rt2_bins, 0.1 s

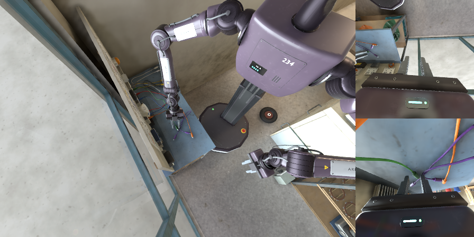R 415 -251 24, 42 39 -82, -68 73 0, 30. L 407 197 284, 26 -14 -96, 48 88 0, 30. Base. Camera 621 -10 1125, -22 -23 -95, -63 77 -4

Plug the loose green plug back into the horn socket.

0 128 128 126 128 128 128 186 128 128 128 128 128 128 186 128 128 128
